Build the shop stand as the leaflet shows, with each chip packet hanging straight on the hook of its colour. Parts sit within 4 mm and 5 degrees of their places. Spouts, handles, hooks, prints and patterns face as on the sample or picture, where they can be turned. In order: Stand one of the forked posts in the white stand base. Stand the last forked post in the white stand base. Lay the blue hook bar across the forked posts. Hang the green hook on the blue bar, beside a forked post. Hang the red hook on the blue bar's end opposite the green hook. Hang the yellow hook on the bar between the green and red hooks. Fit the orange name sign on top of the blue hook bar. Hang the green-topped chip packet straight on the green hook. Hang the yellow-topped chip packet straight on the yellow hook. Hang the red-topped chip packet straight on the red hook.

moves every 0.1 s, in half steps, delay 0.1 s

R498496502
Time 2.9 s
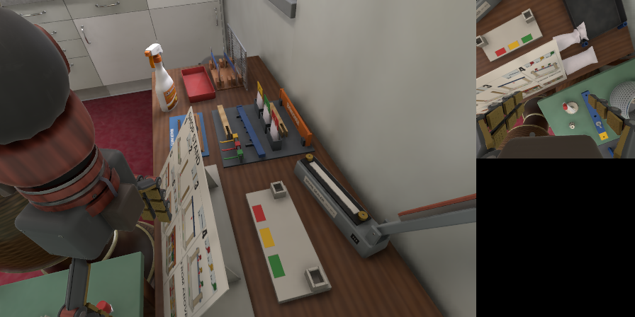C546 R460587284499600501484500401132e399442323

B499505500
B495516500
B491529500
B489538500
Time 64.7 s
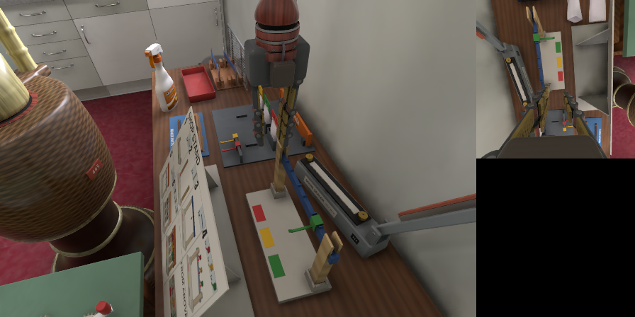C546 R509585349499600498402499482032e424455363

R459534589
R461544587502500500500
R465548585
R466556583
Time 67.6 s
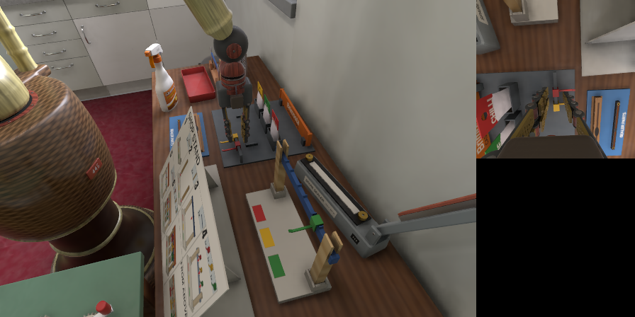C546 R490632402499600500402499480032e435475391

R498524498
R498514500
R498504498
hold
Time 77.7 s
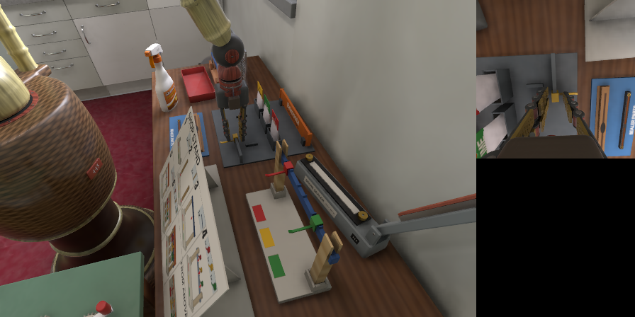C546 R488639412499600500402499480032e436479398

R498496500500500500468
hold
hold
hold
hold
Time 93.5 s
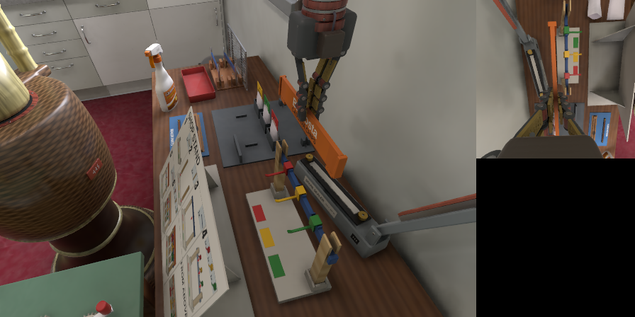C546 R528577353500600500403500477007e434463365

R483498394
R485516410
R488526430498502500500
R491528456
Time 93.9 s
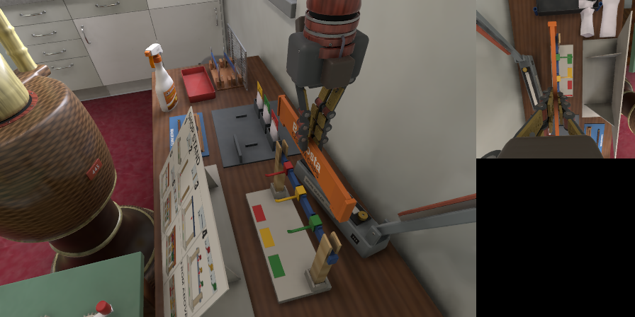C546 R525579333500600500403500477007e433463355

R493524478
R496512492
hold
hold
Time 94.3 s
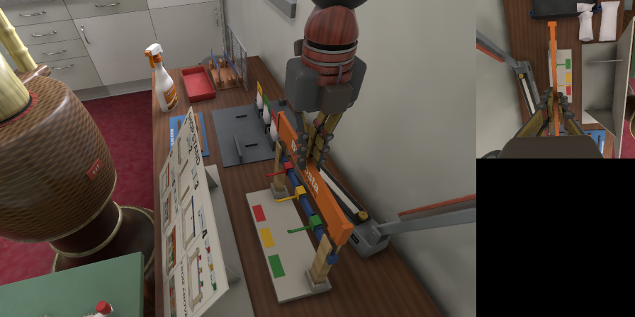C546 R524584328499600499402499478007e434466352

hold
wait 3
R498498502
hold
hold
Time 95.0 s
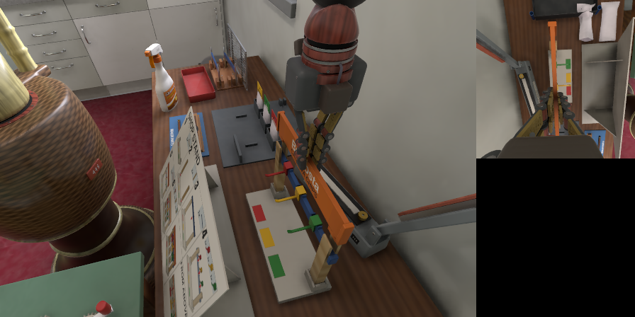C546 R525584328500600499402499478007e434466352

hold
R500506498
R500514500500498502500
R500520500
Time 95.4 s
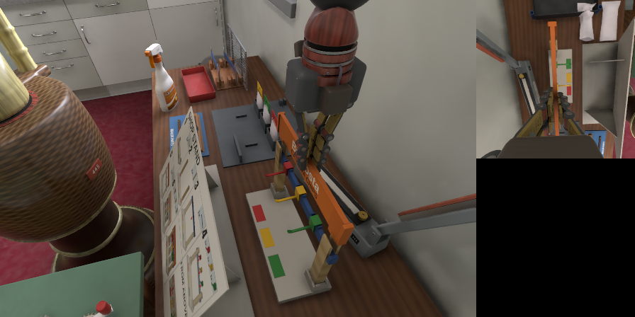C546 R525585328499600499403499478007e434466352

R498518500
R496518500
R496518500
R498522500
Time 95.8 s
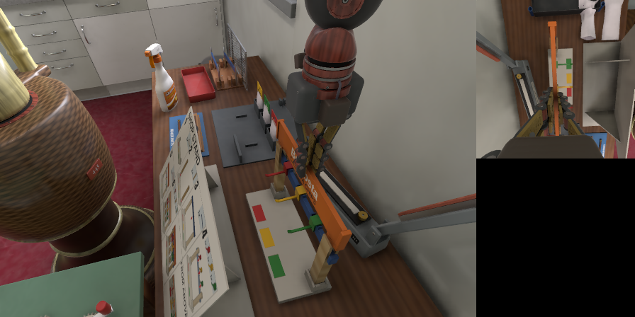C546 R525590329499600499403498477007e436469352

R498522498
R498514498
hold
hold
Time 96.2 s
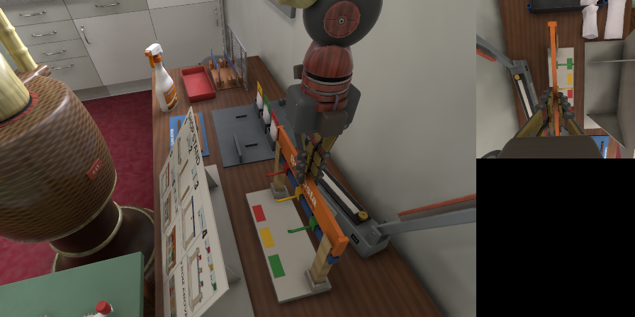C546 R525594328499600500403498477007e437471351

R498496500
R498496500
hold
hold
R498496500500500500512
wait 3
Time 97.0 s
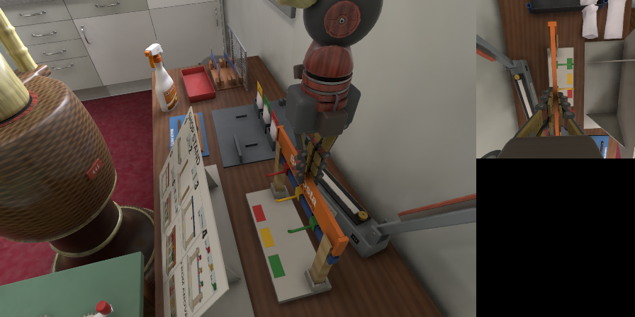C546 R525594328498600499403498477007e437471351

hold
hold
hold
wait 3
R496474500
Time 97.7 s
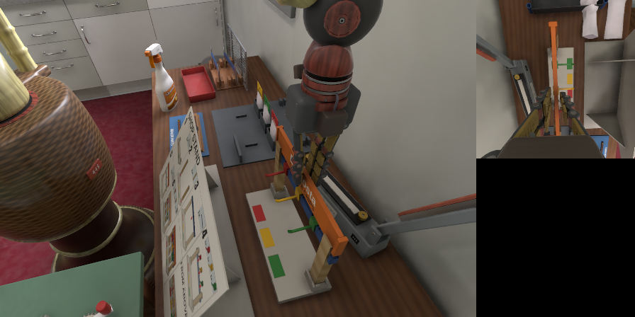C546 R525594328498600499403498477019e437471351

R496450504
R497426522
R493424546
R492438576
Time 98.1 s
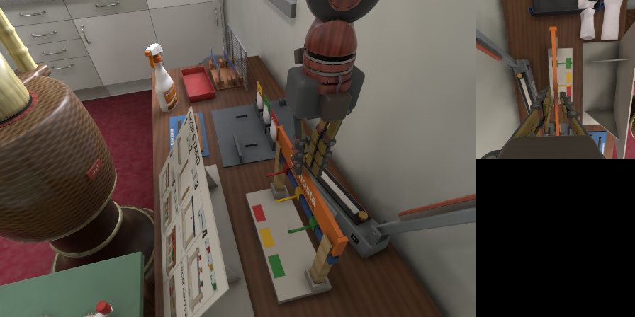C546 R525586330499600500403498477019e435467353

R489462600500502500500
R487484610
R487496612502502500500
R485508610
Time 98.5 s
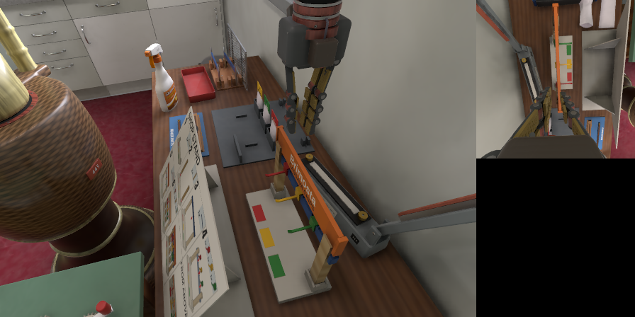C546 R523577349499600499403499478019e430460363

R487514608502502500500
R487520608
R487524606
R487530606
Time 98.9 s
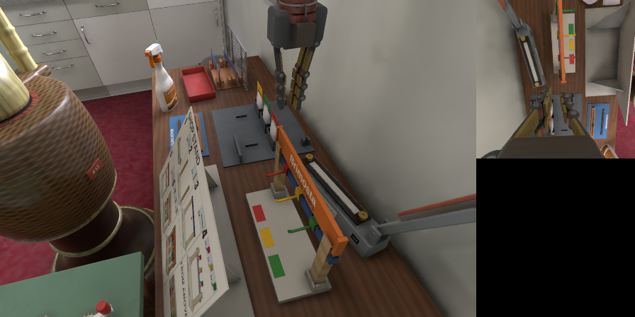C546 R521580373499600499402499479019e429459373

R487532604
R487536604
R489536602
R489538602
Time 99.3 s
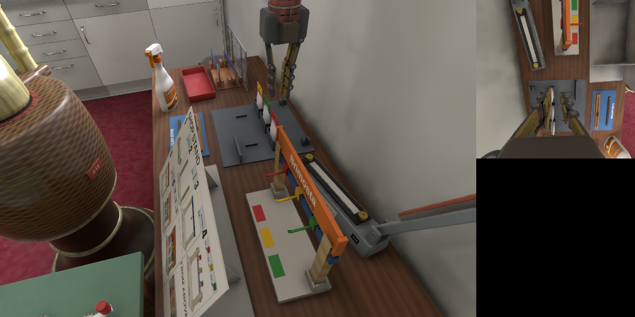C546 R519588395499600499402498479019e431461384

R489540602502502498500
R489542600
R491544596
R491544584
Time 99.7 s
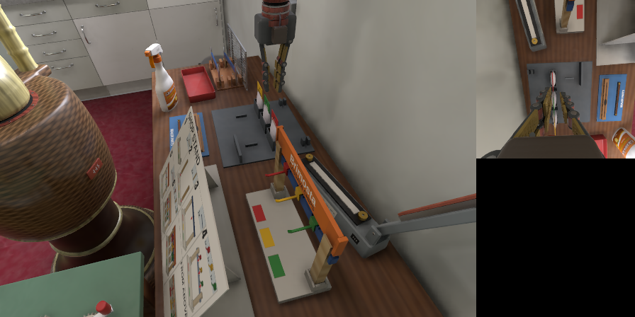C546 R517597417499600499402499480019e433467395

R492538570
R493528548
R495518528
R496508512
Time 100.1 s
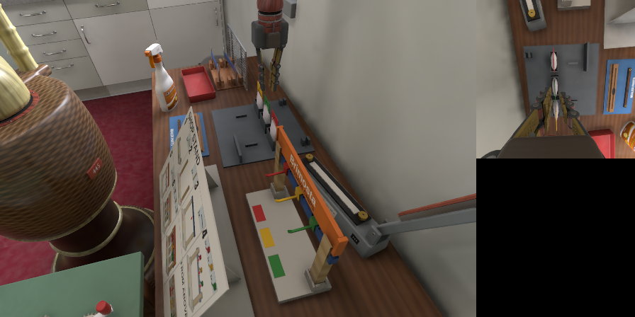C546 R516606432499600499402499480019e435474404

hold
hold
hold
hold
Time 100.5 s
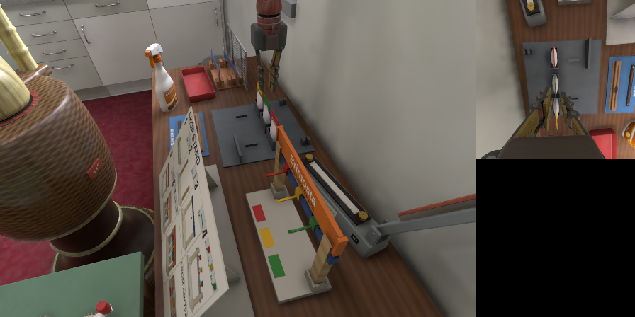C546 R515607434499600499402499480019e436475405

hold
hold
R498496496
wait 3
R498510498500502500500
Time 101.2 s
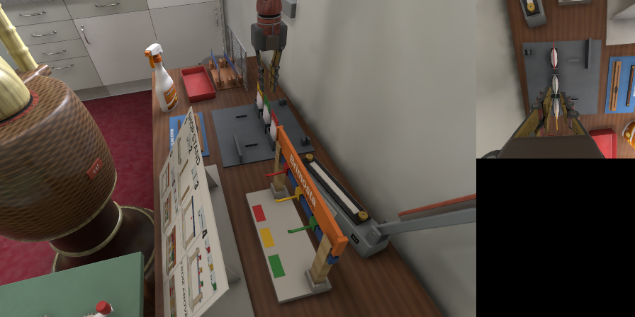C546 R515607434499600500402499480019e436475405

R498526498
R498536496
R500532498
R498526498
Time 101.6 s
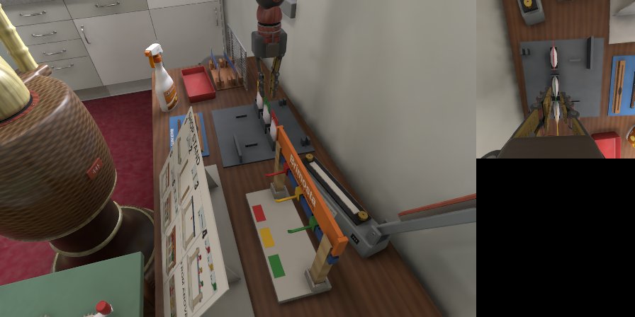C546 R516613433499600499402499481019e438478405

R498518498
R498508498
hold
hold
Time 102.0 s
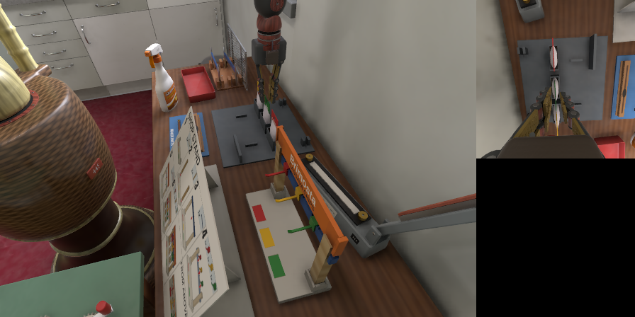C546 R516617433499600499402499481019e439481406

R498496498500500500481
hold
hold
hold
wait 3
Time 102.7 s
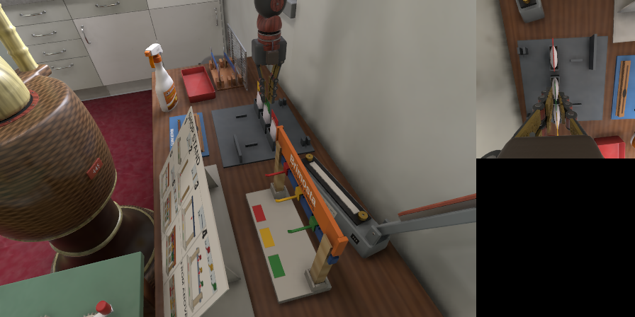C546 R516617433499600499402499481009e439481406

hold
hold
hold
hold
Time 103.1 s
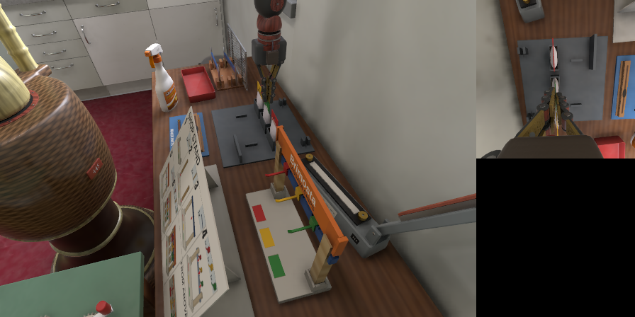C546 R516617433499600499402499481002e439481406

hold
R496474500
R496450500
R498430498
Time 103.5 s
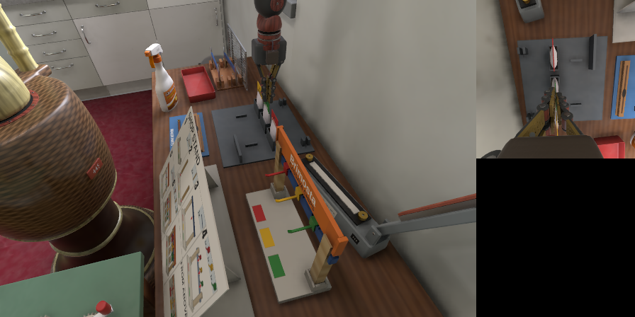C546 R515616433499600499402499481002e439480405

R494426492
R479428475
R465434455
R452452429
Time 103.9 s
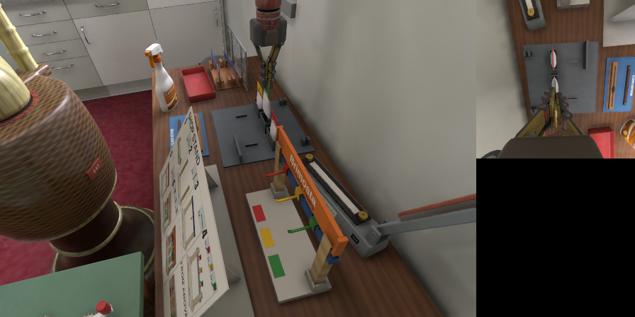C546 R514602432500600500402500481001e433470403

R447470412
R449484401
R453490397498498502500
R461494395
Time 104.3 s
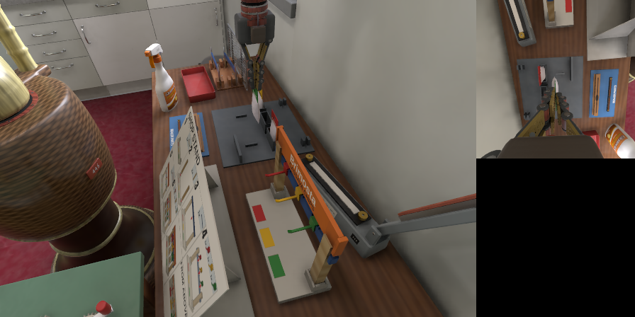C546 R504595415500600500402500481001e425459393

R467498393
R473498391
R479498389
R485498388
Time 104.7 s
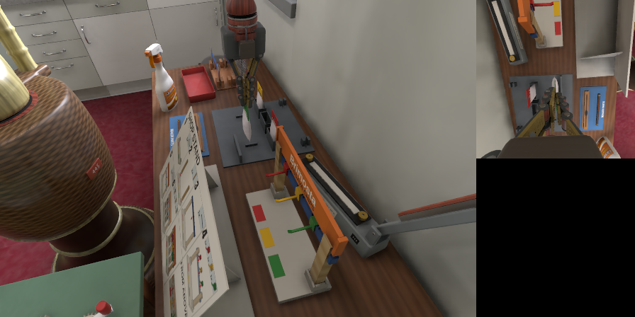C546 R497595393499600500402499480001e421454383

R491498388
R497500388
R501502388498500502500
R507502388
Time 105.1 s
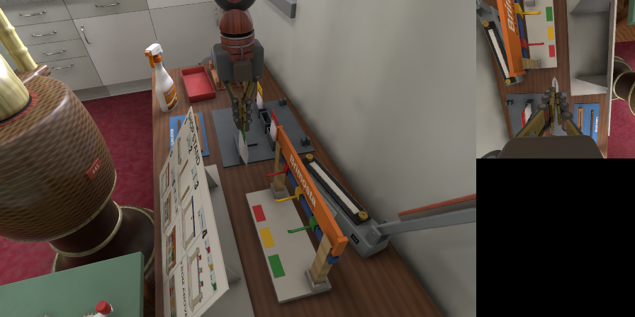C546 R495595369499600500402499480001e420453371

R511502388
R515504390498498500500
R519506389
R523506391498498500500
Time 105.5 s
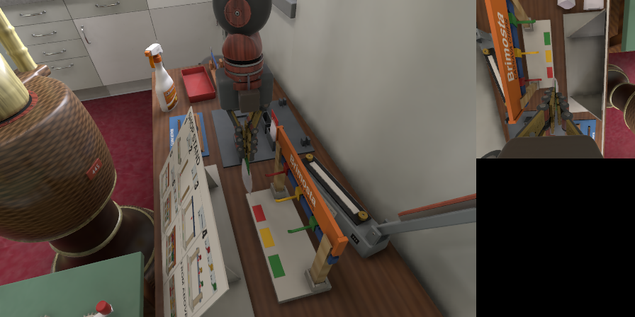C546 R497597346498600500402498479002e422456360

R525508393
R531510395
R533512399
R533516413
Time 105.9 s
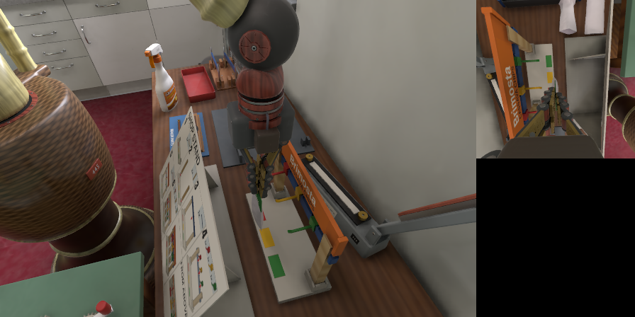C546 R503599324497600500402497478002e427463349

R530516429498498498500
R525514453
R519508471
R510504490
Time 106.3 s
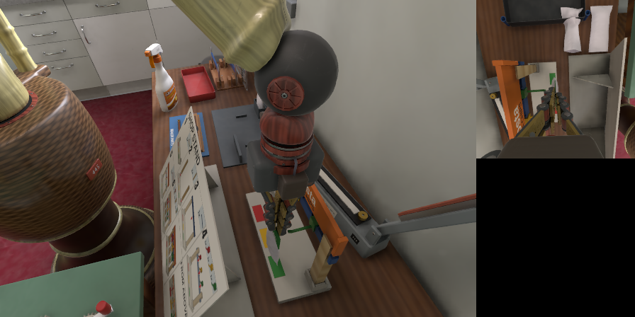C546 R510603308497600500403497478002e432471340

hold
hold
hold
hold
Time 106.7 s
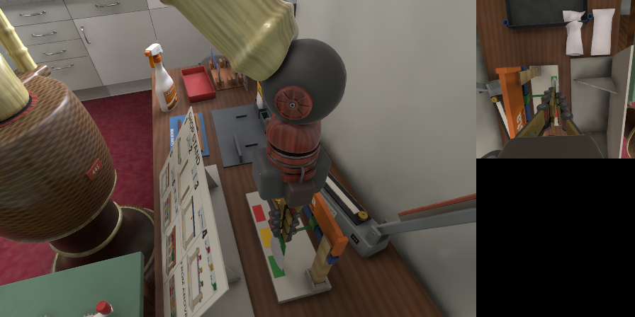C546 R511604307498600499403498478002e433473340

hold
hold
R498496504
hold
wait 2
